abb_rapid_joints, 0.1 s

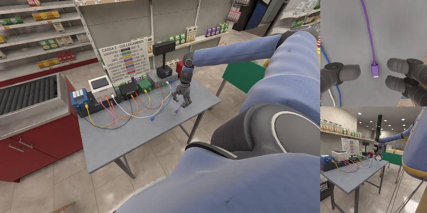R joints 102 80 -124 116 -68 -4 -65, 534 -554 73, -2 7 -100, -99 -15 1, 37, tips 0 -31 159, 15 29 160, -15 29 160. Torso joints 856. Base. Head -36 50. Camera 117 -55 787, 52 -38 -77, -59 -81 0
MoveAbsJ [102.3,80.0,-123.8,115.7,-68.1,-4.0,-65.0], vmax, fine, tool0;
g_MoveTo 37.3;
Set_thumb [0.0,-30.8,158.6];
Set_index [15.2,28.8,160.2];
Set_middle [-15.2,29.3,160.1];
Set_torso [855.6];
Set_base [0.0,0.0,0.0];
Set_head [-36.1,49.7];

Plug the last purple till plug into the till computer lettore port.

MoveAbsJ [99.5,79.2,-122.7,117.1,-66.9,-4.7,-69.6], vmax, fine, tool0;
g_MoveTo 37.7;
Set_index [15.2,29.1,160.3];
Set_middle [-15.2,29.1,159.7];
Set_torso [852.3];
Set_base [0.1,0.1,0.0];
